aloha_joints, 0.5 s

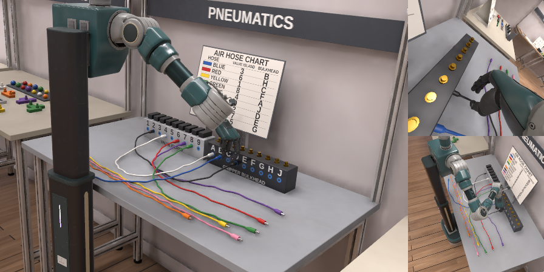R joints -5 57 -22 117 25 -110 136, 325 -378 92, 2 5 -100, -26 -96 -5, 22, tips 12 30 124, 23 67 127, 8 68 126, -10 42 58, -22 41 53. Torso joints 893. Base. Camera -1106 -1118 714, 81 48 -32, 53 -85 6
[-0.086, 0.986, -0.381, 2.037, 0.431, -1.916, 2.380, 0.23, 0.012, 0.030, 0.124, 0.023, 0.067, 0.127, 0.008, 0.068, 0.126, -0.010, 0.042, 0.058, -0.022, 0.041, 0.053, 0.893, 0.000, 0.000, 0.000]

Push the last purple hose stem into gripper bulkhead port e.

[-0.363, 1.051, -0.047, 2.029, 0.654, -1.975, 2.650, 0.41, 0.014, 0.020, 0.125, 0.023, 0.074, 0.125, 0.007, 0.075, 0.126, -0.010, 0.041, 0.064, -0.021, 0.039, 0.058, 0.893, 0.000, 0.000, 0.000]
